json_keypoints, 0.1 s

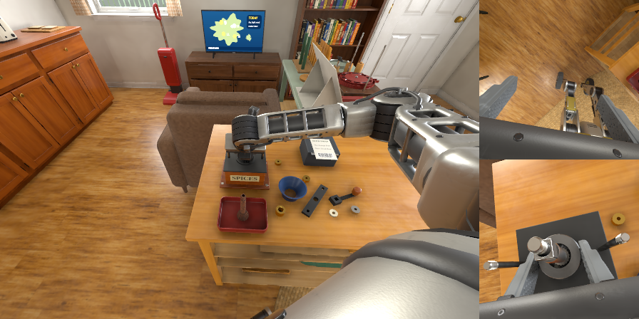R 508 -257 127, 50 -28 -82, -49 -87 0, 54. L 417 288 426, 0 0 -100, 0 -100 0, 110. Base. Head -27 46. Camera 112 -36 548, 62 -31 -72, -45 -89 0
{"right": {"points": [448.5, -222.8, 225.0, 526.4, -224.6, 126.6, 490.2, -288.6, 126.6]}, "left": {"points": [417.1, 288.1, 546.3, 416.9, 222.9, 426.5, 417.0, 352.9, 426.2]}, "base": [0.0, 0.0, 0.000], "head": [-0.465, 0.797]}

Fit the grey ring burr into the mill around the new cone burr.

{"right": {"points": [448.0, -223.7, 221.8, 523.5, -230.0, 123.5, 492.3, -285.1, 123.5]}, "left": {"points": [416.9, 288.2, 546.4, 416.7, 222.9, 426.5, 416.8, 352.9, 426.2]}, "base": [-0.2, 0.0, 0.000]}
